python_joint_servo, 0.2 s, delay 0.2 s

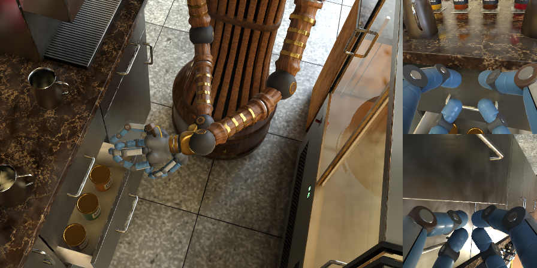R joints -68 14 53 79 -75 -54 26, 765 -166 705, 74 -54 -39, 65 48 59, 14, tips 0 -17 179, 17 0 178, 0 17 179, -17 0 178. L joints 3 47 -38 67 85 -52 75, 856 -240 1033, 24 -94 -24, -69 -34 64, 38, tips 0 29 179, 29 0 178, 0 -29 178, -29 0 179. Torso joints 331. Camera 1448 121 2325, -49 -8 -87, -26 96 6
right.servo_j([-1.186, 0.240, 0.932, 1.372, -1.312, -0.943, 0.460])
right.gripper.move(0.014)
right.move_thumb(0.000, -0.017, 0.179)
right.move_index(0.017, 0.000, 0.178)
right.move_middle(0.000, 0.017, 0.179)
right.move_ring(-0.017, 0.000, 0.178)
left.servo_j([0.044, 0.826, -0.655, 1.166, 1.482, -0.899, 1.305])
left.gripper.move(0.038)
left.move_thumb(0.000, 0.029, 0.179)
left.move_index(0.029, 0.000, 0.178)
left.move_middle(0.000, -0.029, 0.178)
left.move_ring(-0.029, 0.000, 0.179)
torso.move(0.331)

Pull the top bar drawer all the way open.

right.servo_j([-1.188, 0.237, 0.931, 1.386, -1.300, -0.949, 0.444])
left.servo_j([0.046, 0.830, -0.657, 1.173, 1.478, -0.901, 1.316])
left.move_ring(-0.029, 0.000, 0.178)
torso.move(0.289)
